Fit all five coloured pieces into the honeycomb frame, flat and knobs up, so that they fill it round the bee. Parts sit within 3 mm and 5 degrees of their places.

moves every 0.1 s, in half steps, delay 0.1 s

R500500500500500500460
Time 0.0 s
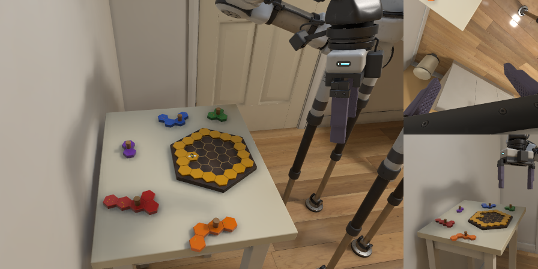C539 R561576350514595471553518583110e522551447

R489512497505494506460
R471532491511486514460
R458546487517478520500
R453552488518474522460
R452554488518474524460
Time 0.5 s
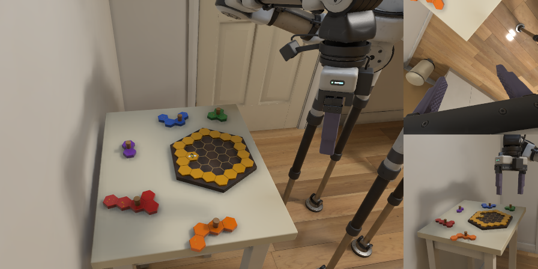C539 R554584348506598482539515591072e522550441

R450554487517474526469
R450554485515474527500
R450554485512474529500
R450552485510474528500
R450552485510474528500
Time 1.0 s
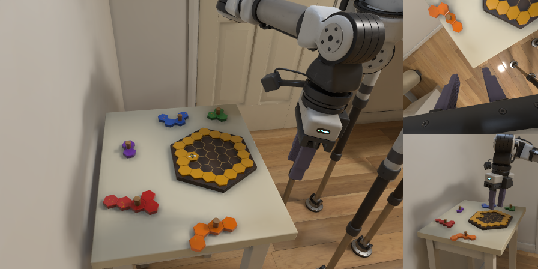C539 R542597345487599493517509598041e522550435

R450552485510474530500
R450554485507474531500e499508483
R450552485505474531500e498512487
R450552485503474530500
R453550484502476530500
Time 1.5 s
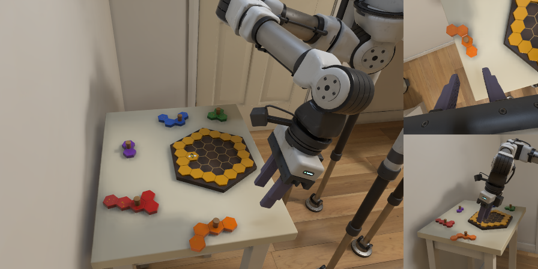C539 R528612340460592494489502599041e522552429

R458546485500476527500
R472532490501482519500
R487514496
hold
hold
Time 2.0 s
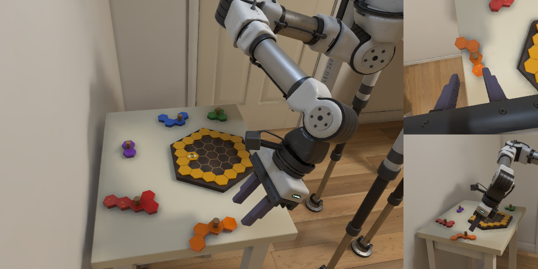C539 R522618338449585489477500597041e522553428

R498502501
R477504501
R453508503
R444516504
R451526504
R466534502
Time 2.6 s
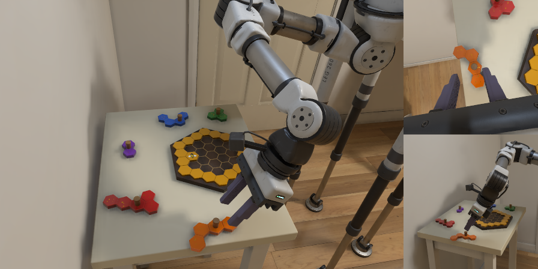C539 R514620338450586489477500597041e521555431

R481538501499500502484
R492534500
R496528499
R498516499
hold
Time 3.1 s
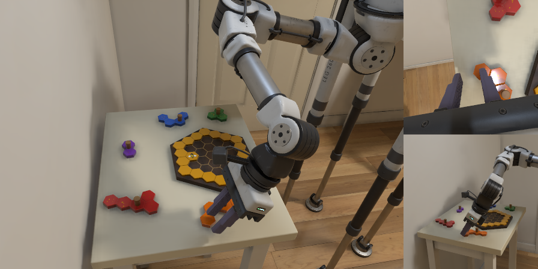C539 R509629338449585489478500597024e520559431

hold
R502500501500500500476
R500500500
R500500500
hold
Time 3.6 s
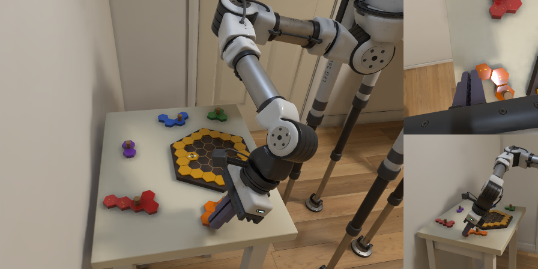C539 R509630338449585489478500597000e520560431

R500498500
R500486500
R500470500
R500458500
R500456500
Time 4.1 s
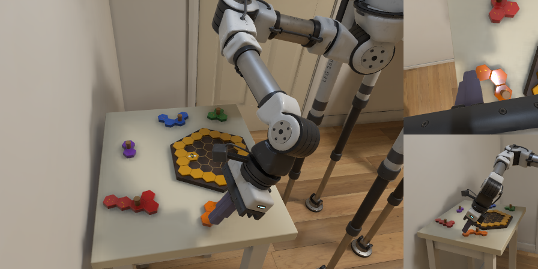C539 R509624338449585488478500597000e520557432

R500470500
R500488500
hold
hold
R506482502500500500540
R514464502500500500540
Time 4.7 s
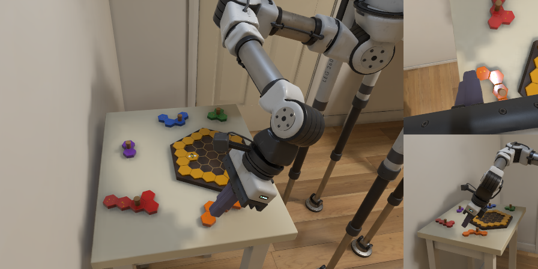C539 R509620338449585489478500597000e521555432

R522458504500500500540
R525464506500500500540
R517480505501500498540
R508492502500500500534
hold
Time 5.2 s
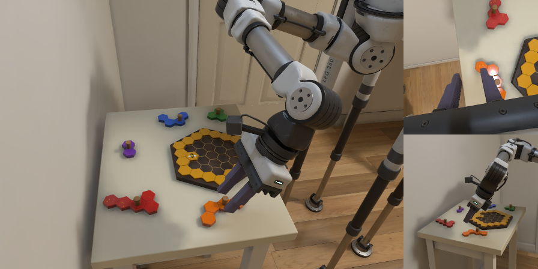C539 R514612339449585488477500597041e522551433

hold
hold
hold
R506512516501494498480
R510524536501488498500
R512534550500484500500
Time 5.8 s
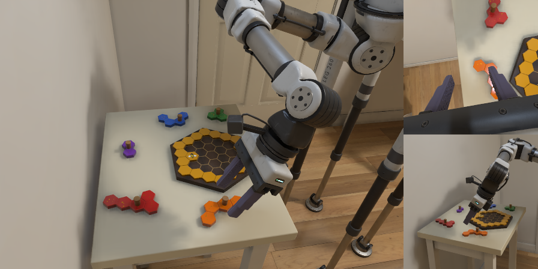C539 R515614343450586487474500596060e522551437

R514540552500482500500
R514540544499484498500
R511534534499486498500
R506520521500492500500
hold
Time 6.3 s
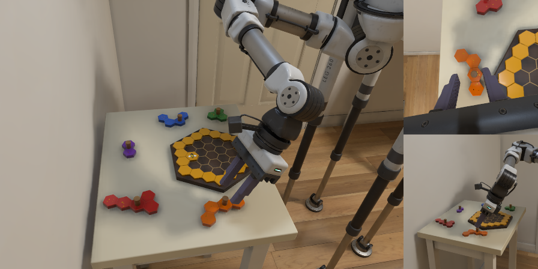C539 R517623353452586480462500592040e522555450

hold
hold
R490516497
R485530495500500500484
R483536495
R489528497
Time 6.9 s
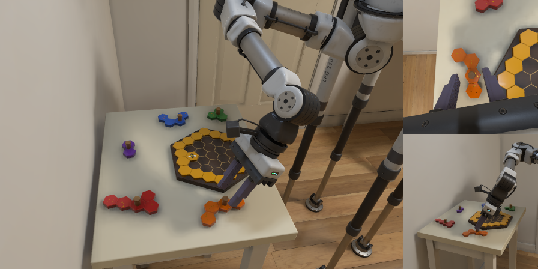C539 R515627352452586480462500592040e521558449

R494516498
hold
hold
R500500500500500500476
hold
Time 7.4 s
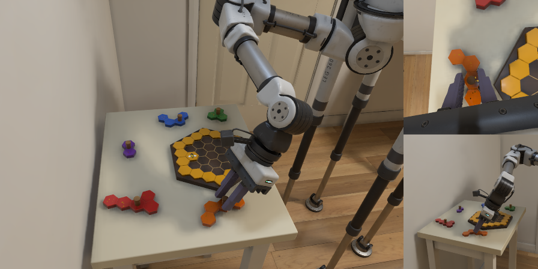C539 R514630352452585480462500592024e521559449

hold
hold
R500498500
R500484500
R500470500
R500458500
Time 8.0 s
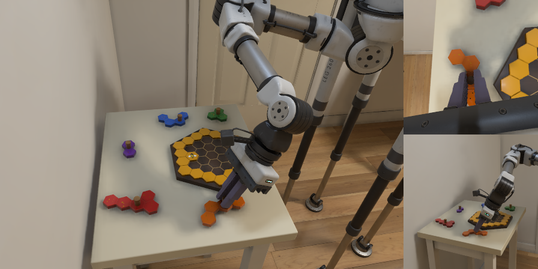C539 R514628352452585480462500592012e521558450

R500456500
R500470500
R500488500
hold
hold
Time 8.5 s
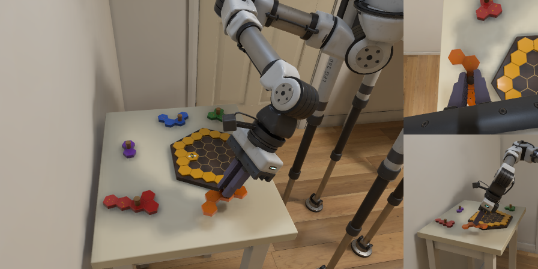C539 R514621352452586480462500592012e522555450

R499492523500508500500
R498484549500518500500
R498482577500526500500e519474549
R498486591502530501500e522474559
R499492602502532501500
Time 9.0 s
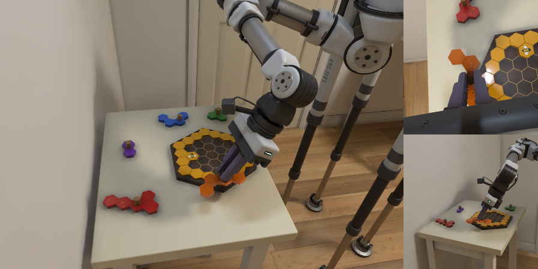C539 R514618363450585486474500597012e524552456

R498496604502534499500
R499500602502534499500
R499500594502532499500
R500502585500528500500
R498504577500524500500
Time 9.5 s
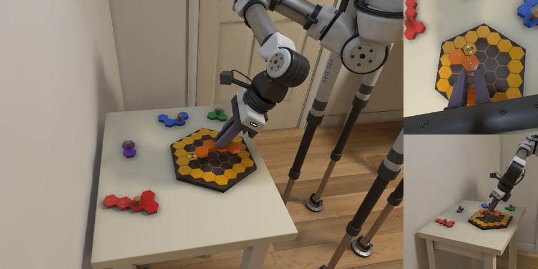C539 R513617391449586503505499600012e532548477

R500510565500522500500
R499516552502518501500
R500524535502514501500
R500526521
R502518509501504498500
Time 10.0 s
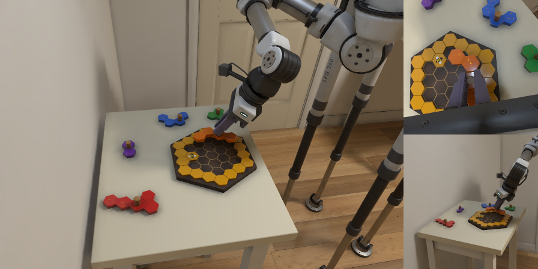C539 R513621403449585511519499598012e536549484

hold
R500500500
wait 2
R498502501499500502500
R496506501499500504500
R496512499
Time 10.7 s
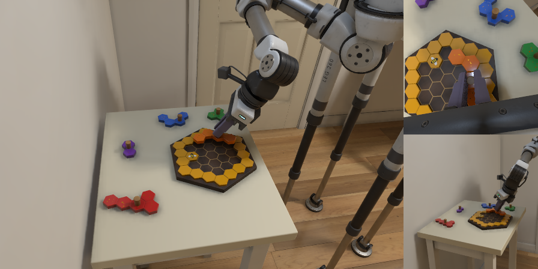C539 R513623403449585511520499598012e536550484

R498516499
R500516500
R502514501
hold
hold
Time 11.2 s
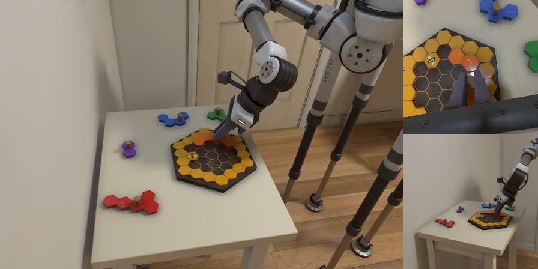C539 R512627403448585511520500598012e535552484

R498502499
hold
R500502500500500500514
hold
hold
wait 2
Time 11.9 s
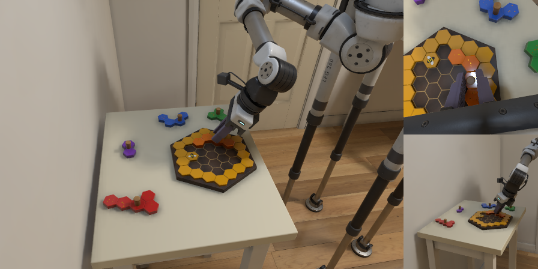C539 R512627403449585511520500598026e535553484

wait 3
R500478500
R499456502500504500514
R501444517500518500500
R504448537500530500500
R508466557501538498500
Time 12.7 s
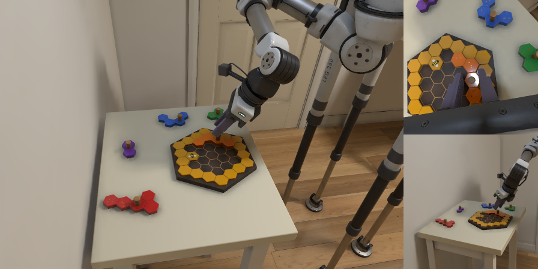C539 R512620405449585513525500597027e537549485

R511484568501540498500
R513500575500540500500
R513510577500538500500
R513520575498538499500
R512526570501538498500
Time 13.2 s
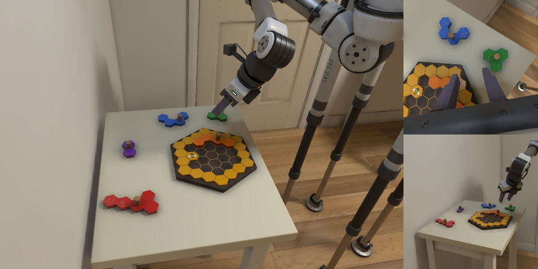C539 R515616422457586529556500583040e544546493

R511530560501536498500
R507532546500530500500
R504522528500518500500
hold
hold
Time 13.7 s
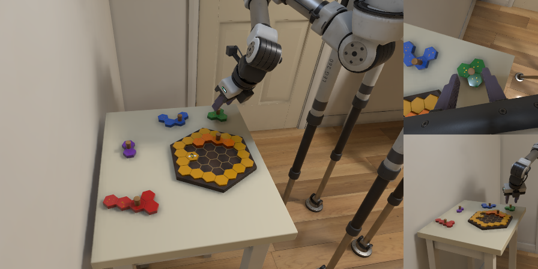C539 R517623436467586539576500564040e549549499

hold
hold
R494510505
R491522508
R491526510
R491524508500500500484
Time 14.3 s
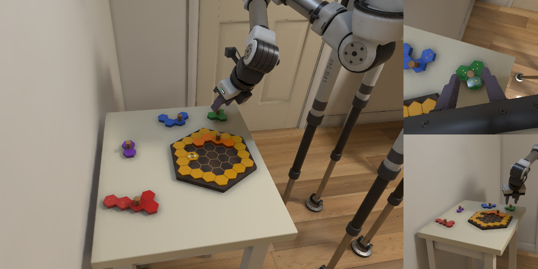C539 R516625437467586539576500565040e549550500

R493520508
R494516505
R497510503
hold
hold
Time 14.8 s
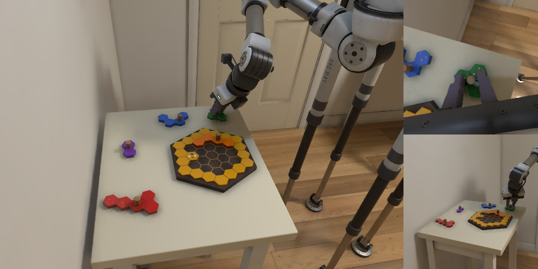C539 R515630438467586539576500565024e549553500

R500500500500500500476
hold
hold
hold
R500498500
R500486500
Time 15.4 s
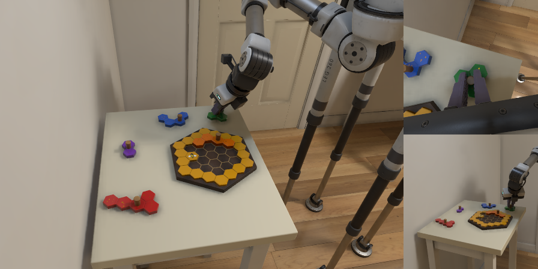C539 R515630438467586539576500565012e549553500

R500470500
R500458500
R500456500
R500470500
R500488500
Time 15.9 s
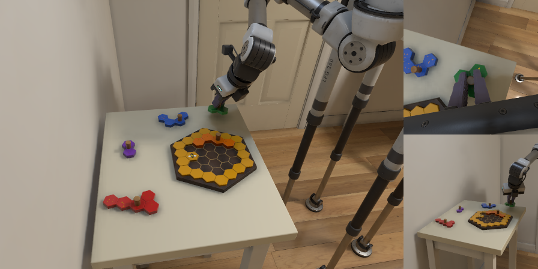C539 R515623438467586539576500565012e551549501

hold
hold
R497484480500484500500
R494470458500470500500
R492468443500462500500
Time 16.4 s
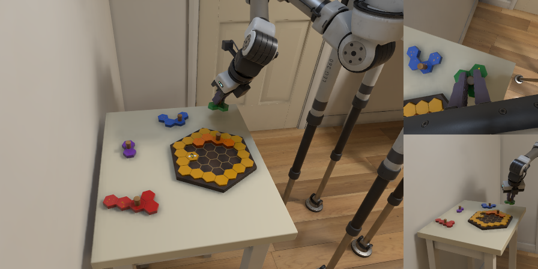C539 R514619436465586537572500570012e551548501

R491476439500460500500
R490486434498458499500
R491492433498458499500
R491496433500460500500
R491500433500460500500
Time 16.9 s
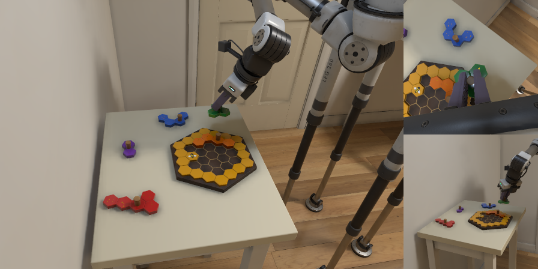C539 R512614418454586520539499592012e545546494

R491500433500460500500
R491500433498460499500
R491502431498460499500
R492506435500460500500
R495520446500466500500
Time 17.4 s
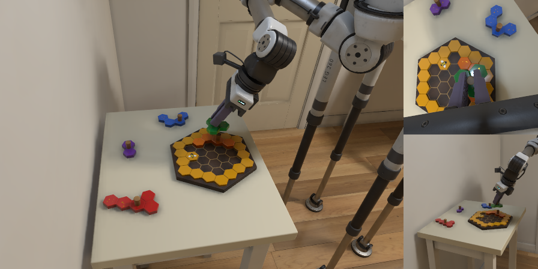C539 R510615400450586503504499600012e539548487

R497532461500476500500
R498538479498486499500
R498534493
R500522500
hold
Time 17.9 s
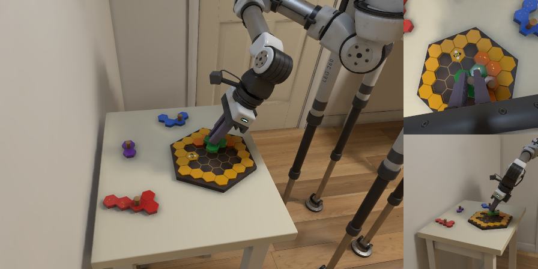C539 R509623395450587497492500600012e536553485

hold
hold
R499504502
R499508502499502502500
R500512500
R502514499
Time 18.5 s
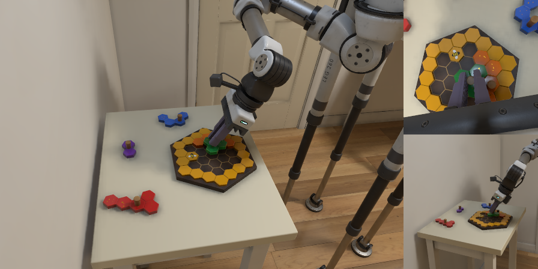C539 R510624395449586497493500600012e535554485

R500516500
R500516500
hold
hold
hold
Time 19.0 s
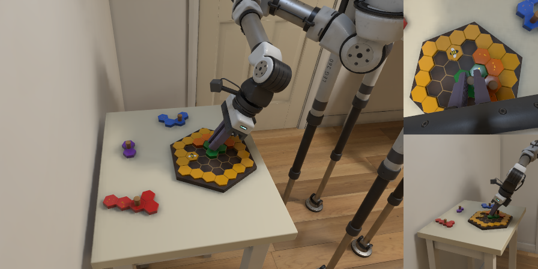C539 R510627395449586497493500600012e534556484

R500502500500500500510
R500502500500500500508
hold
hold
hold
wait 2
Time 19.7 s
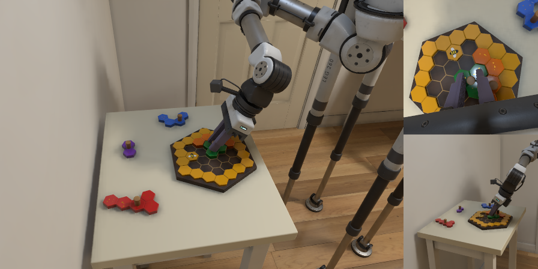C539 R510627395449586497493500600020e534556484

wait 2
R500480500
R496458501500496500520
R475444501500486500500
R447444503499476502500
R418462503499470502500
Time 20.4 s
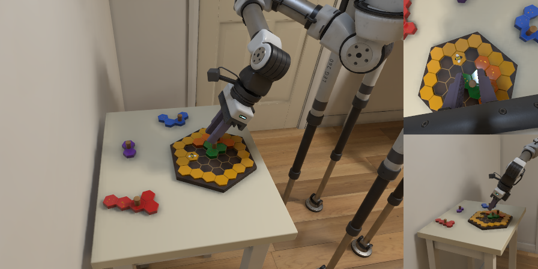C539 R505617395449586493484499599038e538552488

R401482504498468501500
R394498506498466501500
R394504506499466504500
R394510506499466504500
R396514505497466503500
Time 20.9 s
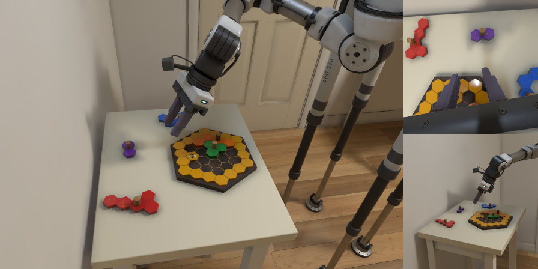C539 R478616396453585477456500590040e540558493

R405520505498470501500
R417524505499474502500
R435528501499478504500
R453530503499482502500
R475520501499488502500
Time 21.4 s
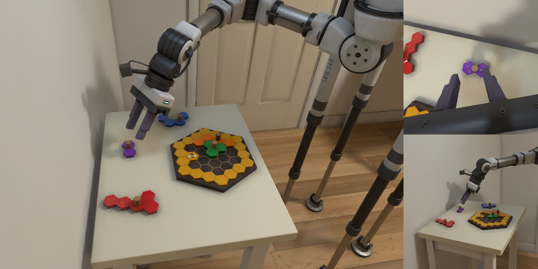C539 R460621397458584467438500579040e536566491

hold
hold
R502500501
R500502500
R493514496
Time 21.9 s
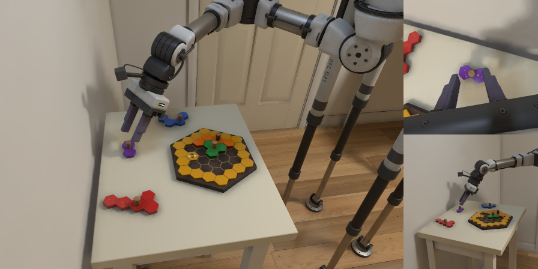C539 R458623397458584465435499576040e536569490

R488526490500500500484
R486530490
R490524493
R495514496
hold
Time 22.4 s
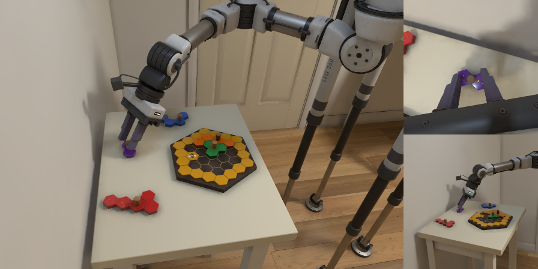C539 R455629395459584465435500576024e534572487

hold
R500500500500500500476
hold
hold
hold
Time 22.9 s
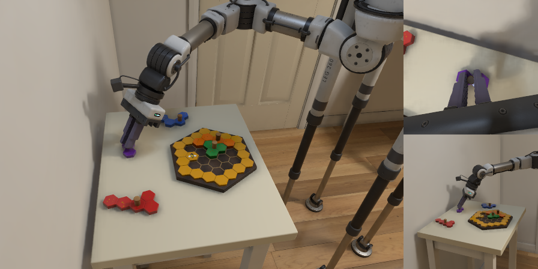C539 R455629395459584465435499576012e533572487

R500496500
R500484500
R500470500
R500458500
R500456500
R500470500
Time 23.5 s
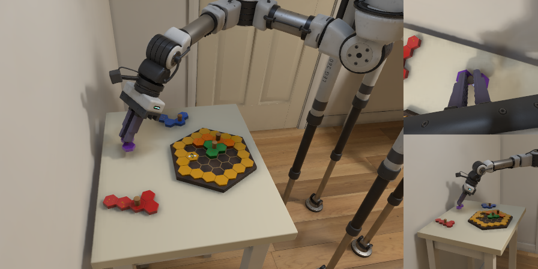C539 R455621395458584465435500576012e534568488

hold
hold
hold
R520486496500514500500
R544474492500526500500
R564470490500534500500
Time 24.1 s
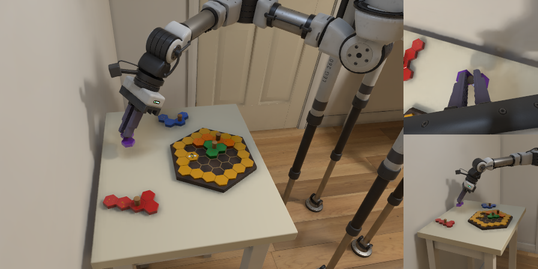C539 R458618394456584468440500580012e535564488

R572476488501536498500
R577486487501538498500
R577492486501538498500
R579496486500540500500
R580498484500540500500e490464470
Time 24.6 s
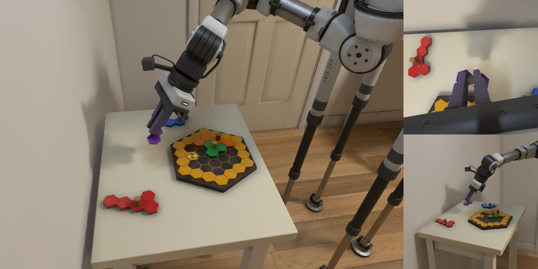C539 R475614392449584482466500594012e536556487

R580500484500540500500e486468462
R579502486501538498500e483472457
R579502486501538498500
R579500486501540498500
R579500486500540500500e472502441
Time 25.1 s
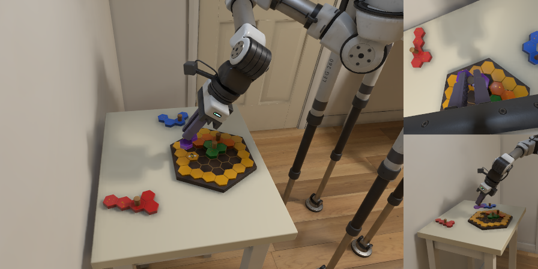C539 R497614388446584502503500600012e532547474

R579500486500538500500e472504440
R577504487501538498500e474502434
R570508488501536498500e478496433
R553522489500526500500e481508444
R533534493502518501500
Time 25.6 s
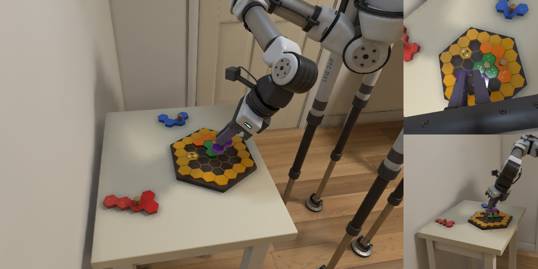C539 R515614385449584517533501594012e526548462

R515538498
R506532500
R502520501
R500508500498500499500
hold
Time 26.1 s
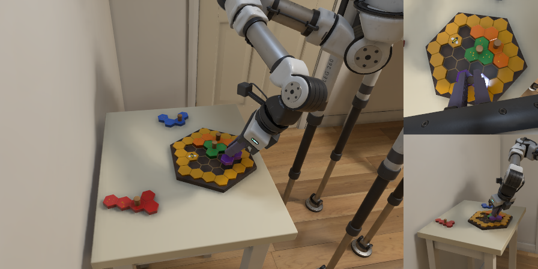C539 R520622384450584522541500591012e524551455

hold
R501504498
R502508499498500499500
R502512499
R500514500
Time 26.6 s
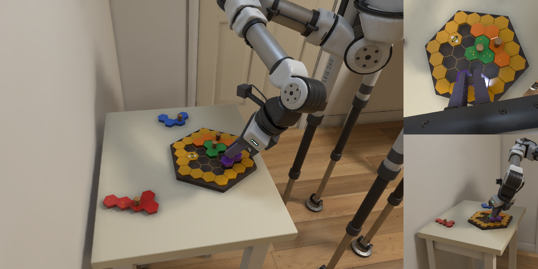C539 R520623384451584521541501591012e523552456

R500516500
R500516500
hold
R500504500
hold
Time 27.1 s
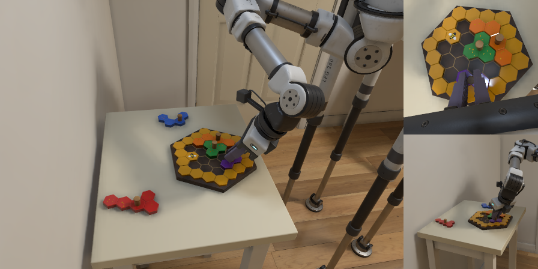C539 R520626384450584521541501591012e523553455

hold
R500504500500500500514
hold
hold
R500504500498500499500
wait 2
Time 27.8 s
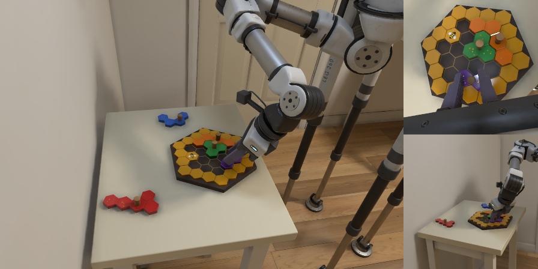C539 R520627384450584521541501591026e523554455

hold
hold
R500480500
R497458503500500500514
R485444521500502500500
R471446541500504500500
